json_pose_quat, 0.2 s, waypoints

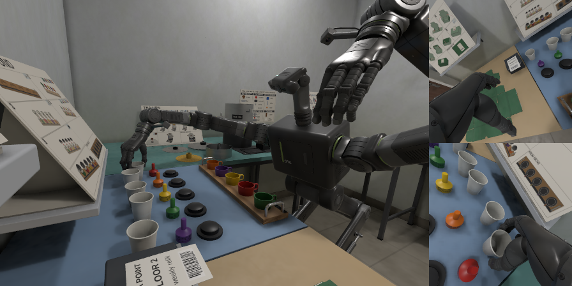R 728 -325 52, 0 0 -100, 87 50 0, 57, tips 15 8 125, 24 80 125, 7 80 125, -10 40 66, -22 40 59. L 516 300 303, 0 -1 -100, -100 0 0, 96, tips 15 12 123, 21 -106 124, 4 -106 125, -13 -107 122, -28 -104 102. Base. Camera 914 475 327, -56 -80 -21, -82 57 3
{"right": {"position": [0.728, -0.325, 0.052], "rotation": [0.002, 0.501, 0.865, -0.001], "gripper": 0.057, "thumb": [0.015, 0.008, 0.125], "index": [0.024, 0.080, 0.125], "middle": [0.007, 0.080, 0.125], "ring": [-0.010, 0.040, 0.066], "little": [-0.022, 0.040, 0.059]}, "left": {"position": [0.516, 0.300, 0.303], "rotation": [0.001, 0.707, -0.707, 0.003], "gripper": 0.096, "thumb": [0.015, 0.012, 0.123], "index": [0.021, -0.106, 0.124], "middle": [0.004, -0.106, 0.125], "ring": [-0.013, -0.107, 0.122], "little": [-0.028, -0.104, 0.102]}, "base": [0.000, 0.000, 0.000]}

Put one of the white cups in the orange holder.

{"right": {"gripper": 0.050, "thumb": [0.015, 0.010, 0.125], "index": [0.024, 0.075, 0.125], "middle": [0.007, 0.075, 0.125], "ring": [-0.010, 0.041, 0.066], "little": [-0.021, 0.040, 0.058]}, "base": [0.000, 0.000, 0.001]}
